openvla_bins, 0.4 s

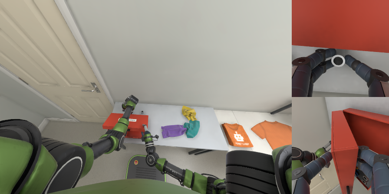R -20 255 797, -29 -33 90, -4 94 33, 28, tips 0 -23 146, 12 22 147, -12 22 147. L -178 158 1003, 1 59 80, -100 -6 5, 13, tips 0 15 145, 12 -16 147, -12 -15 147. Base. Camera 941, 0 -59 -81

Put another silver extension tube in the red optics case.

128 128 128 128 128 128 54 128 128 128 128 128 128 128 128 128 127 109 103 128 128 128 0 128 128 128 128 128 128 128 128 128 128 128 128
